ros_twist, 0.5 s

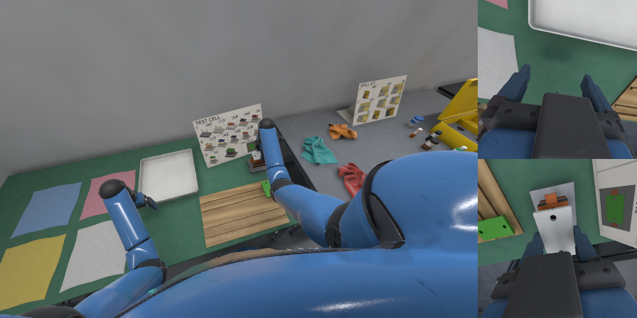R 596 -311 919, 0 0 -100, 100 -7 0, 56. L 465 336 907, 0 0 -100, -1 -100 0, 94. Base. Head -17 54. Camera 100 -22 1657, 55 -17 -81, -30 -95 0

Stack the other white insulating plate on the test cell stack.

right_twist: {linear: {x: -0.001, y: 0.000, z: -0.038}, angular: {x: 0.00, y: 0.00, z: 0.00}}
right_gripper: {position: 0.053}
left_twist: {linear: {x: 0.000, y: 0.000, z: 0.000}, angular: {x: 0.00, y: 0.00, z: 0.00}}
left_gripper: {position: 0.094}
cmd_vel: {linear: {x: 0.000, y: 0.000}, angular: {z: 0.000}}
head: {pan: 0.00, tilt: 0.00}
